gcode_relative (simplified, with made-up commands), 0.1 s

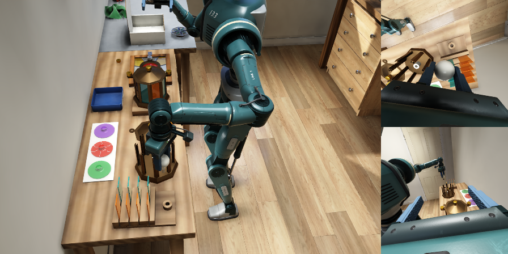R 347 -159 388, 3 100 -7, 100 -3 8, 110. L 332 590 213, 2 0 -100, 50 87 1, 44. Base. Camera 286 1304 1033, -4 -73 -69, -100 6 0

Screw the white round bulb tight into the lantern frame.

T2 G91 G1 X4.1 Y-24.0 Z0.5 A-0.4 B-0.3 C-2.0 S40.8
